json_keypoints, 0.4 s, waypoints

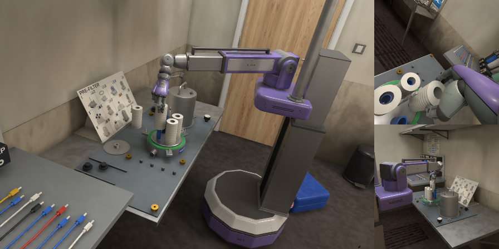R 602 367 958, 1 -3 -100, -13 99 -3, 52, tips 14 13 122, 24 79 123, 7 80 123, -8 28 64, -17 31 57. Base. Camera 291 1534 1555, 13 -86 -49, -97 -22 14
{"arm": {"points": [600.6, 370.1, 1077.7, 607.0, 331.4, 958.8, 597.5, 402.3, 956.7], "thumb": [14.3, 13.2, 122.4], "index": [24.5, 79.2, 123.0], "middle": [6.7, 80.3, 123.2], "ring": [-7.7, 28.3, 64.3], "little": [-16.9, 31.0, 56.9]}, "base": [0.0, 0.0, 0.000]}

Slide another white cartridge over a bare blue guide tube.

{"arm": {"points": [600.3, 369.4, 1014.4, 606.2, 337.7, 895.3, 598.6, 394.2, 893.5], "thumb": [16.0, 43.4, 113.5], "index": [22.6, 62.5, 121.1], "middle": [6.1, 62.0, 118.4], "ring": [-7.9, 28.3, 62.5], "little": [-16.2, 31.1, 57.8]}, "base": [0.1, -0.1, 0.000]}
